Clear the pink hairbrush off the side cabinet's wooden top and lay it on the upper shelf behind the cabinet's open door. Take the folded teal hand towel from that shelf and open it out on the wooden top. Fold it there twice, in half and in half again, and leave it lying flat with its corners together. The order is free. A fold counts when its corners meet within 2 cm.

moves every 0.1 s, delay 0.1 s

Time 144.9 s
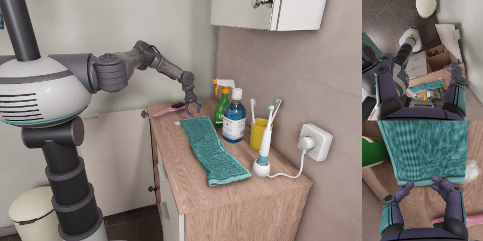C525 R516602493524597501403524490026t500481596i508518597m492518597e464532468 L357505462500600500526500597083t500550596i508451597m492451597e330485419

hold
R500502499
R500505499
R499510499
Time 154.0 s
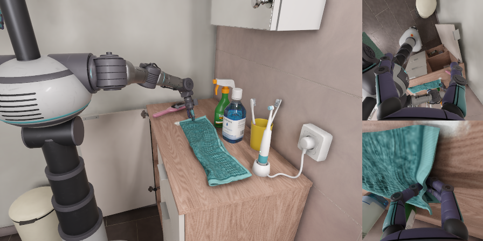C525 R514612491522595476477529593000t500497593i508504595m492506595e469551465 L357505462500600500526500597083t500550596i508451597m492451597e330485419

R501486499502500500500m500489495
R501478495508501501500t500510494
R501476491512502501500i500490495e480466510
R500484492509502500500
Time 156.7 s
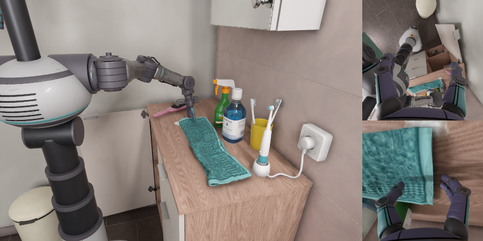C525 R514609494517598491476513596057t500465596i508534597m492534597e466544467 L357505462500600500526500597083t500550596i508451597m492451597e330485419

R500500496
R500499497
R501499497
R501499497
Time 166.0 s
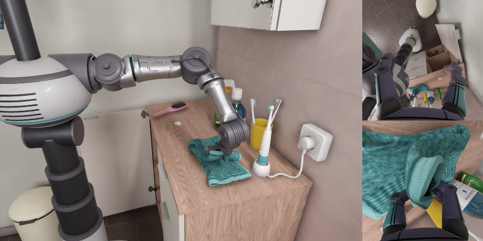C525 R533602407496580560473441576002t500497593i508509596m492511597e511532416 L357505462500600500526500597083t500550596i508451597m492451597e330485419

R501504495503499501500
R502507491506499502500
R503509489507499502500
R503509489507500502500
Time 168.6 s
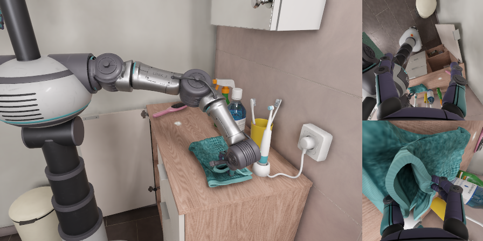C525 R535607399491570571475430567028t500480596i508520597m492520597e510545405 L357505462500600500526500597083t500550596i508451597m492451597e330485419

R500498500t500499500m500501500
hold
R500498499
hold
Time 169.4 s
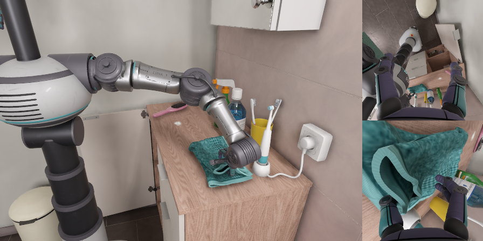C525 R535606399491570570475430567038t500475596i508524597m492524597e510544405 L357505462500600500526500597083t500550596i508451597m492451597e330485419

hold
R501499498
R501498496
R502497492499500500500
R503497488
R504498484498500499500
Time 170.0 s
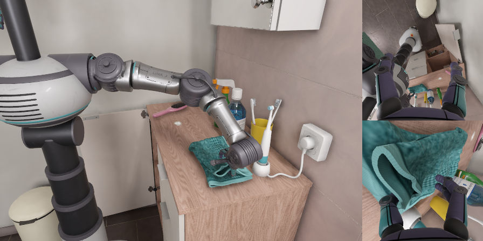C525 R535605397491571570475430567038t500475596i508524597m492524597e510545404 L357505462500600500526500597083t500550596i508451597m492451597e330485419

R504498483498500499500
R504498482498501499500
R504497482497501500500
R504495484494501499500
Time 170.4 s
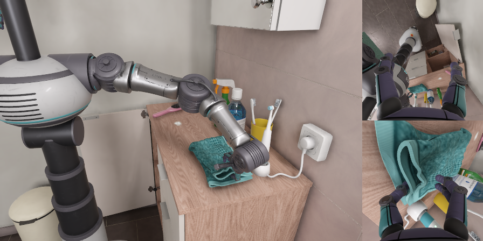C525 R537604390492573568474433569038t500475596i508524597m492524597e509547399 L357505462500600500526500597083t500550596i508451597m492451597e330485419

R503492486492501498500
R503488489489501497500
R502486492488501497500
R501488495490501498500
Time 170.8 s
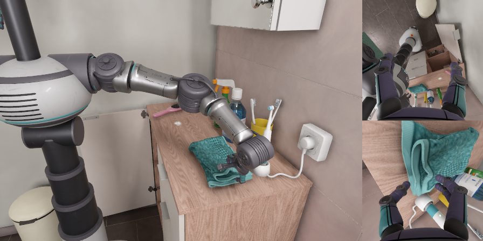C525 R539601384495580559474442577038t500475596i508524597m492524597e509545399 L357505462500600500526500597083t500550596i508451597m492451597e330485419

R500492497493501499500
R500496499496501499500
hold
hold
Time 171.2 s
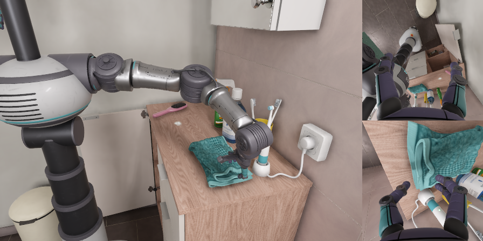C525 R539597382498587550473451583038t500475596i508524597m492524597e510541404 L357505462500600500526500597083t500550596i508451597m492451597e330485419

hold
R500503504t500504500i500497500m500496500
R500505509501500501500t500505500i500495500m500495500
R500507515t500505500i500495500m500495500
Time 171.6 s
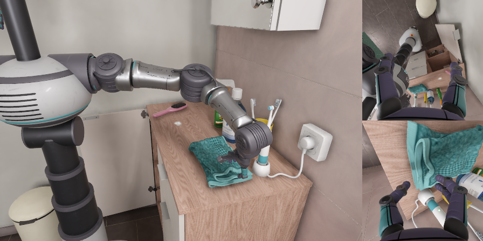C525 R539598383498587550474451583037t500476596i508524597m492524597e511541404 L357505462500600500526500597083t500550596i508451597m492451597e330485419

R500509519501500502500t500502500i500498500m500498500
R500510519t500509498i500494499m500493499
R500511516t500502500i500499500m500498500
R499511512500499501500t500505499i500496499m500496499
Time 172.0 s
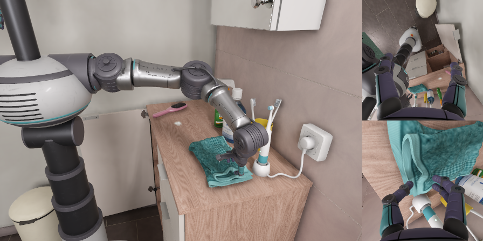C525 R539602390496586551475450583026t500482596i508519597m492518597e511539408 L357505462500600500526500597083t500550596i508451597m492451597e330485419

R498510509t500497500i500500501m500501500
R498508508
R498505508
R497502509
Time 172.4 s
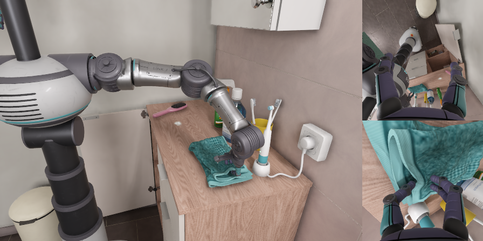C525 R538606395495586551474449582023t500482596i508518597m492517596e511539409 L357505462500600500526500597083t500550596i508451597m492451597e330485419

R497501510
R498500509
R499500506
hold
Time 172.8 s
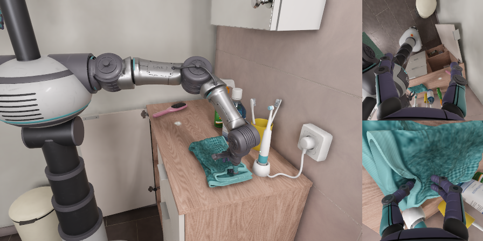C525 R537607399495586551474449582025t500481596i508518597m492517596e511537412 L357505462500600500526500597083t500550596i508451597m492451597e330485419

hold
hold
R500500499t500502500i500495499m500497500
R500501498t500504500i500494499m500496500
R500501498i500494499m500496500
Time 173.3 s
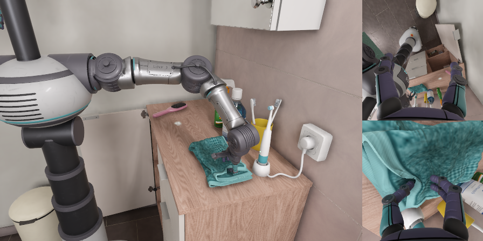C525 R537607399495586551474449582023t500482596i508516597m492516596e511537412 L357505462500600500526500597083t500550596i508451597m492451597e330485419

R501501498t500504500i500495500m500496500
R501501498t500504500i500496500m500496500
R501502497t500504500i500496500m500496500
Rt500504500i500495500m500496500
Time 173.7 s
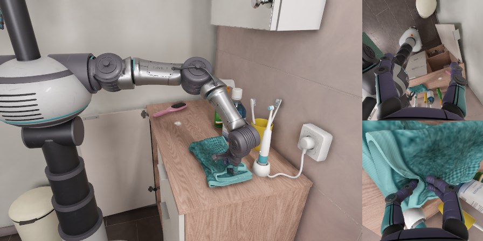C525 R538607398495586551474449582012t500487596i508510597m492511597e511538411 L357505462500600500526500597083t500550596i508451597m492451597e330485419

R500501498t500504500m500495500
R500501498t500504500i500495500m500495500
R501501498t500504500i500495500m500495500
Rt500504500i500495500m500494500
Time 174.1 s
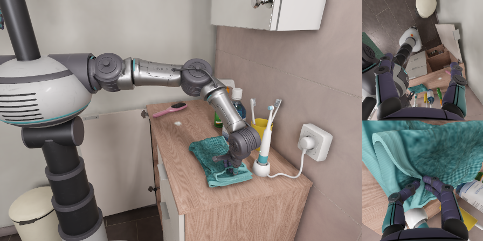C525 R538608397495586551474449582004t500491596i508505597m492508597e511539410 L357505462500600500526500597083t500550596i508451597m492451597e330485419

R500500499t500505500i500494500m500494500
R500499498t500506499i500493499m500493499
R500498497t500507499m500492499
R500497497t500511495i500490495m500490495
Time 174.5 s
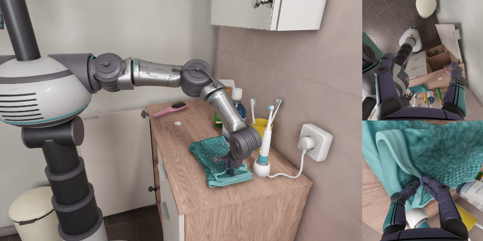C525 R538608397495586551474449582002t500491598i508504599m492505598e511539410 L357505462500600500526500597083t500550596i508451597m492451597e330485419

R501497497t500525484i500479487m500480487
Rt500534470i500471477m500471478
Rt500535467i500469475m500470476
hold
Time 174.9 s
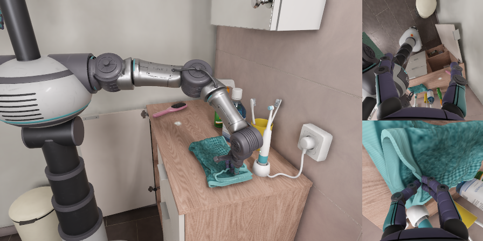C525 R538607396495586551474449582000t500492597i508501597m492503597e511539409 L357505462500600500526500597083t500550596i508451597m492451597e330485419

Rt500534467
R500500499
R500500498
R501500496
R502500494
R502500493
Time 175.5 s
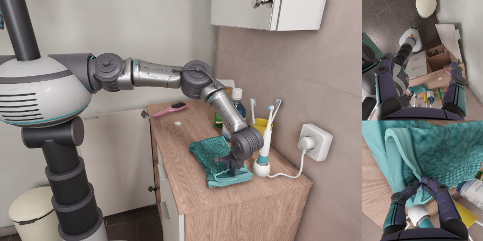C525 R539607394495586551474449582000t500492597i508501597m492503597e511540408 L357505462500600500526500597083t500550596i508451597m492451597e330485419

R502500492
R503499492
R503499493
R502500495
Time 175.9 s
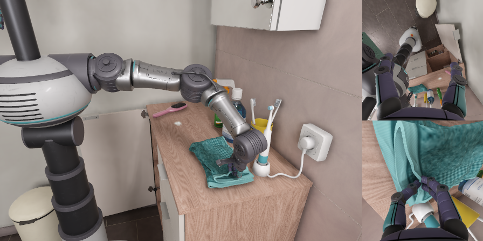C525 R540607391495586551474449582000t500492597i508501597m492503597e511542406 L357505462500600500526500597083t500550596i508451597m492451597e330485419

hold
R500500499
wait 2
R500500501t500532471i500474479m500474480
R499500503t500520486i500488491m500487491
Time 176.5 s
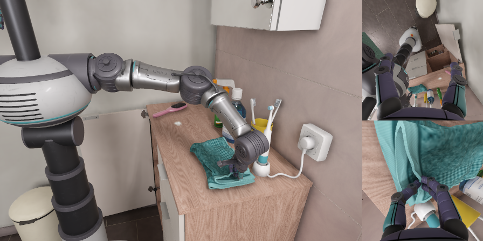C525 R540607390495586551474449582000t500492597i508501597m492503597e510543405 L357505462500600500526500597083t500550596i508451597m492451597e330485419

R499500504t500502497i500505498m500504498
R499500504t500494499i500512500m500511500
R499500503t500491501i500513501
R499500503t500491501i500511501
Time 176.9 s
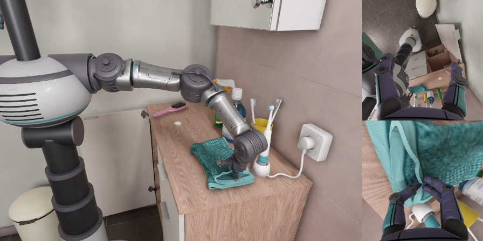C525 R540607392495586551475449582005t500490595i508508596m492507596e511542406 L357505462500600500526500597083t500550596i508451597m492451597e330485419

R499500504t500496500i500504500
R499500506t500499500
R499501507t500501500i500498500
R500501507
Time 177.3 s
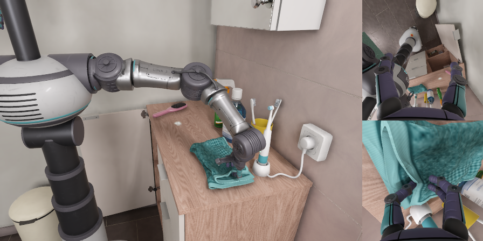C525 R539607394495586551474449582017t500485596i508514597m492513597e511540408 L357505462500600500526500597083t500550596i508451597m492451597e330485419

R503501505i500499500
R507500504
R509500503
R510500502
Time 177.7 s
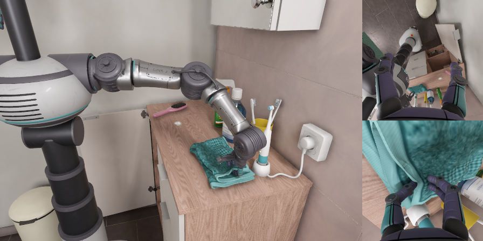C525 R542607396495586551474449582016t500486596i508513597m492513597e511541408 L357505462500600500526500597083t500550596i508451597m492451597e330485419

R510500501
R508500501
R505500501
Rt500500501
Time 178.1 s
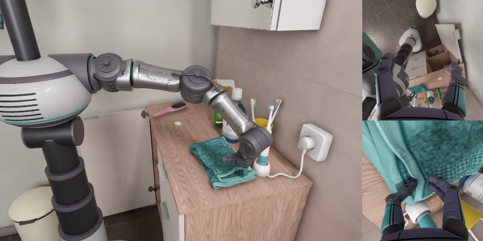C525 R545608397495586551475449582016t500486596i508513597m492513597e510543406 L357505462500600500526500597083t500550596i508451597m492451597e330485419

hold
hold
R500500499t500502500i500498500m500498500
R501501498t500506500i500495500m500495500
R501501497t500506500i500495500m500495500
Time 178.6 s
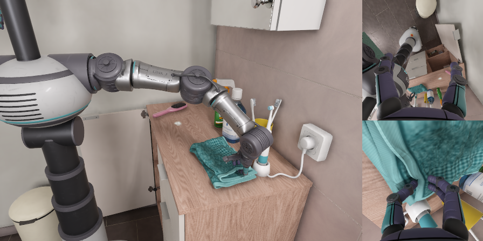C525 R545608397495586551474449582014t500487596i508513597m492512597e510543406 L357505462500600500526500597083t500550596i508451597m492451597e330485419

R500501497t500506500i500495500m500495500
R500501498t500507500i500495500m500494500
R501501499t500507500i500494500m500494500
Rt500507499i500494499m500493499
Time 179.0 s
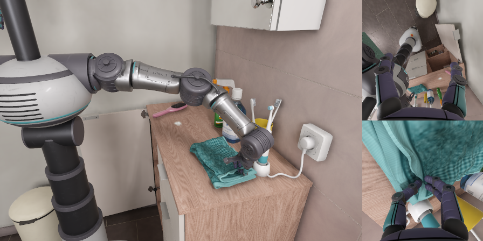C525 R546608396495586551474449582003t500494597i508508597m492508598e510544404 L357505462500600500526500597083t500550596i508451597m492451597e330485419

R500500499t500508499i500493499m500492499
R500496498t500504498i500492498m500491498
R500493496i500491498m500490498
R500491495t500506497m500492498
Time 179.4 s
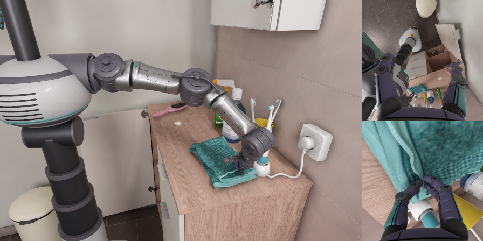C525 R546607395495586551474449582000t500494598i508506599m492505599e510544404 L357505462500600500526500597083t500550596i508451597m492451597e330485419

R500491494t500521488i500486492m500487492
R500493492t500531476i500476484m500480485
R500496491t500535463i500469475m500476478
R501498491t500533465i500469476m500479482
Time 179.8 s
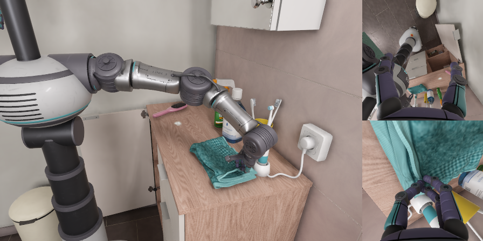C525 R546604392495586551474449582000t500498597i508507598m492494593e510543403 L357505462500600500526500597083t500550596i508451597m492451597e330485419

R501499492t500531467m500487489
Rt500523474i500466475m500494496
R500500498t500506496i500489491m500498499
Rt500501504i500496499m500497498
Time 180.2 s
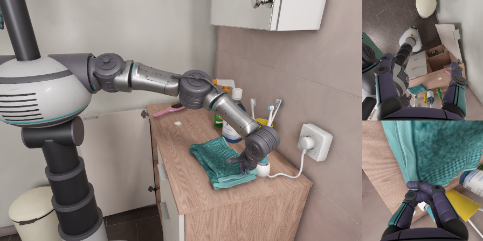C525 R546604389495586551474449582000t500523576i508483583m492482584e510545401 L357505462500600500526500597083t500550596i508451597m492451597e330485419

Rt500499506i500497501m500496497
Rt500475517i500518512m500519511
hold
Rm500517510
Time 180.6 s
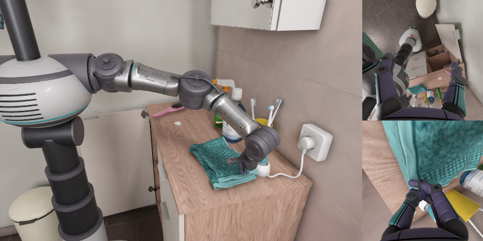C525 R546604389495586551474449582000t500519584i508488590m492486588e509545401 L357505462500600500526500597083t500550596i508451597m492451597e330485419

Rm500515508
Rt500479513i500512506
Ri500509504
Rm500509503
